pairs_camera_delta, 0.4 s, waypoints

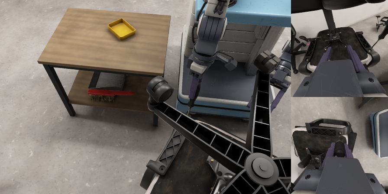R 165 -17 772, -3 68 73, 55 -60 58, 27. L 375 39 753, -55 83 -8, -79 -49 36, 50. Camera 1288, -1 -59 -81

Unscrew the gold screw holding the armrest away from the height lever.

R: position x=-2 y=+12 z=+13 rotation rx=-0.1 ry=-0.1 rz=-0.1 grip=-27 | L: position x=+1 y=+0 z=+0 rotation rx=+0.0 ry=+0.1 rz=+0.1
